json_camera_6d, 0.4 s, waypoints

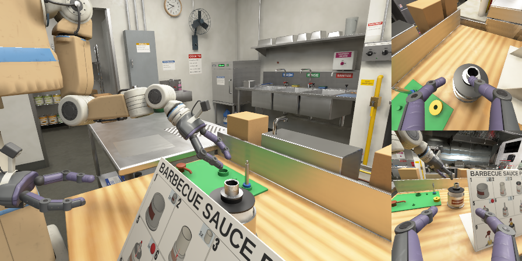R -230 120 464, 96 9 25, 22 26 -94, 75, tips 0 -46 146, 0 45 146. L 69 74 586, 70 70 -14, -44 26 -86, 43, tips 0 30 146, 0 -30 146. Camera 436, -5 -96 -28
{"right": {"position": [-0.230, 0.120, 0.464], "rotation": [0.152, -0.962, -0.227, 0.223, 0.257, -0.940], "gripper": 0.075, "thumb": [0.000, -0.046, 0.146], "index": [0.000, 0.045, 0.146]}, "left": {"position": [0.069, 0.074, 0.586], "rotation": [0.568, -0.659, -0.493, -0.439, 0.265, -0.859], "gripper": 0.043, "thumb": [0.000, 0.030, 0.146], "index": [0.000, -0.030, 0.146]}}

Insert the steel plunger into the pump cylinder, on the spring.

{"right": {"position": [-0.230, 0.120, 0.464], "rotation": [0.152, -0.962, -0.227, 0.224, 0.257, -0.940], "gripper": 0.075, "thumb": [0.000, -0.046, 0.146], "index": [0.000, 0.045, 0.146]}, "left": {"position": [0.117, 0.081, 0.730], "rotation": [0.627, -0.726, -0.283, -0.106, 0.280, -0.954], "gripper": 0.045, "thumb": [0.000, 0.031, 0.146], "index": [0.000, -0.030, 0.147]}}
